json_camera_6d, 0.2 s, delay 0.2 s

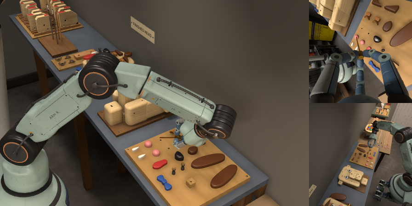R 84 114 1198, -39 25 89, 38 92 -9, 12, tips 0 -13 146, 13 7 146, -13 7 146. Base. Camera 957, 2 -80 -59
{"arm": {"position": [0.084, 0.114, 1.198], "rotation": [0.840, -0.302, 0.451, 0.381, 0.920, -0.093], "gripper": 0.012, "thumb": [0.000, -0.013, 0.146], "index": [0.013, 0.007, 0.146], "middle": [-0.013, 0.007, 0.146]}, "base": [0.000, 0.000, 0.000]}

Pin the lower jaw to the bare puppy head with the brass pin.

{"arm": {"position": [0.056, 0.126, 1.258], "rotation": [0.842, -0.305, 0.446, 0.249, 0.951, 0.181], "gripper": 0.000, "thumb": [0.000, -0.001, 0.140], "index": [-0.003, 0.000, 0.137], "middle": [0.003, -0.002, 0.137]}, "base": [0.000, 0.000, 0.000]}
